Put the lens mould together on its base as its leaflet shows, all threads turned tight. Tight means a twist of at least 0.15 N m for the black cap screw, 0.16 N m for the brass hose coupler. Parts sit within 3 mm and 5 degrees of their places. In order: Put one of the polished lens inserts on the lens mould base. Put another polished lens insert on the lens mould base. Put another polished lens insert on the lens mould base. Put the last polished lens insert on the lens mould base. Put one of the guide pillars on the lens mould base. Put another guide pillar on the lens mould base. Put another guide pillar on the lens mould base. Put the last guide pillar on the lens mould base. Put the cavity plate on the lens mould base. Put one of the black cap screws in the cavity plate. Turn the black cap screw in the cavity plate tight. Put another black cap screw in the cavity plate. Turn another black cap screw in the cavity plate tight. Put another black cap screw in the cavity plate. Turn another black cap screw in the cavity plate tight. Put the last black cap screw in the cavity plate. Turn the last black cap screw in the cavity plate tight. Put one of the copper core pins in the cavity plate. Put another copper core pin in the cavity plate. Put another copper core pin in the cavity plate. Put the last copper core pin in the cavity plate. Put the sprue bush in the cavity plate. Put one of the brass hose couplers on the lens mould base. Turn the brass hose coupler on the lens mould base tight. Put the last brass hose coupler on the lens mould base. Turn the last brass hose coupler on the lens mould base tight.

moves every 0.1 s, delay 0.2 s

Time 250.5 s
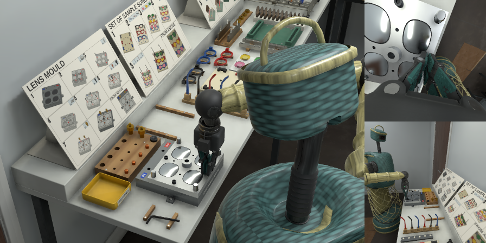C536 R519759547500600500586500450004e639685559

hold
hold
R500501499500500500514
hold
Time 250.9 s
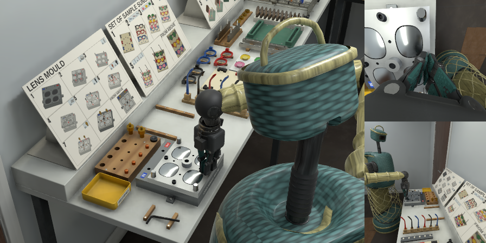C536 R519759547500600500572500430004e639685559

hold
R500502499
R500500499500495500500
R500500499500476500500e494506503
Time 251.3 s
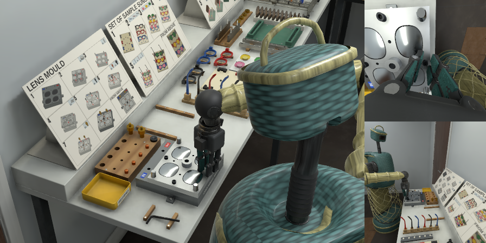C536 R519759547500600500571500430020e639685559

R500500499500458500500
R500500499500450500500e494504502
R500500499500449500500
R500500499500449500500e495505502
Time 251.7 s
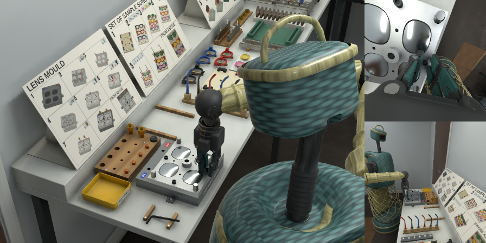C536 R519759548500600500594500466020e639685559

R500500499500449500500e495507503
R500501498500449500500
R500500499500449500500e495506503
R500500499500449500500
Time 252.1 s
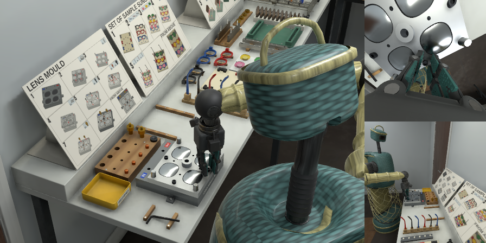C536 R519759548500600500591500540020e639686559

R500500499500449500500e494504502
R500500498500448500500e495505502
R500500498500448500500
R500500499500449500500e495506503
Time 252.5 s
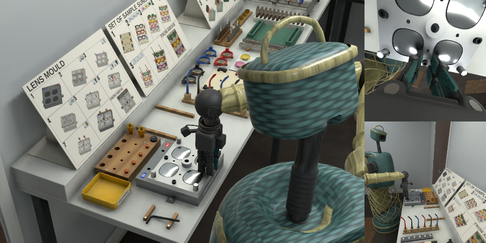C536 R519759548500600500538500593020e639686559

R500500499500449500500
R500501499500449500500e494504502
R500501499500449500500e495506502
R500500499500449500500
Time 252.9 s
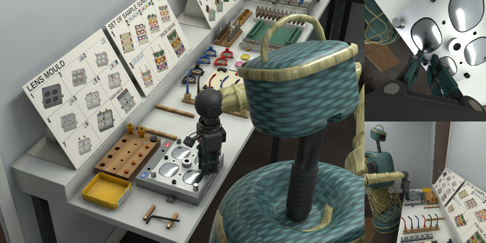C536 R519759548500600500463500593020e639687560

R500499499500449501500e496505502
R500500498500449500500
R501501499500448500500e495505502
R500500499500448500500
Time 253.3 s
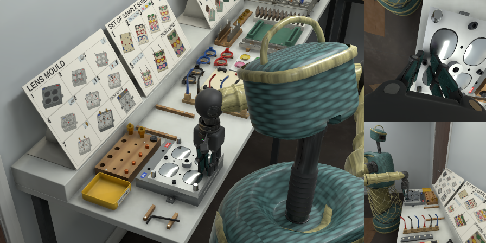C536 R519759547500600500409500541020e639688560

R500500499500449500500e495505502
R500499499500449500500e495506502
R500501499500449500500
R500500499500449500500e495506503
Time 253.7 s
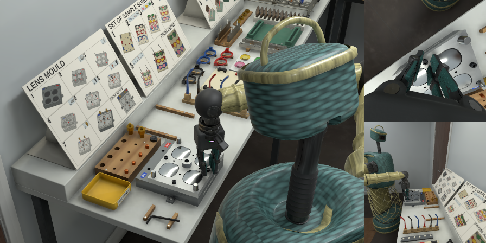C536 R519759548500600500406500466020e639688560

R500500498500449500500
R500501498500450500500e495504502
R500501499500466500500
R501500499500486500500
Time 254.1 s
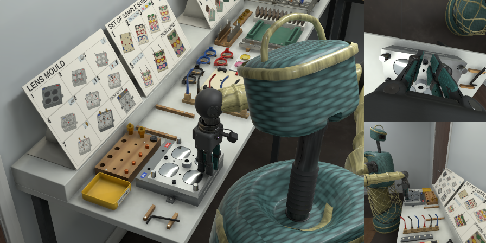C536 R519759547500600500455500410020e639688560

hold
R500501498500500500480
hold
R500500499
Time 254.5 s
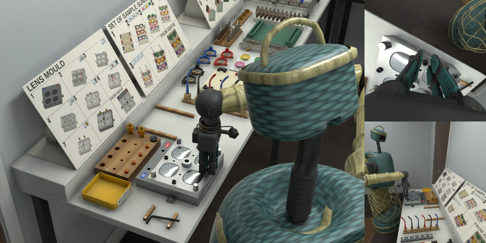C536 R519759547500600500476500403020e640689560

hold
R500500499500502500500
R500501499500517500500e494504502
R500501499500537500500e494503502
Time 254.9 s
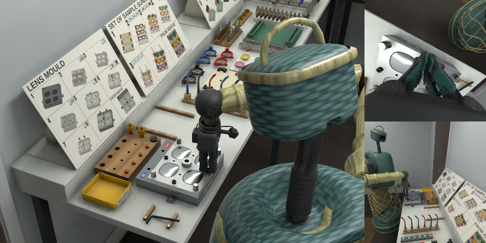C536 R519759547500600500475500403004e639689560

R500501499500549500500e494502502
R500501499501552500500e494504503
R500501499501551500500
R500501499500551500500e494501502
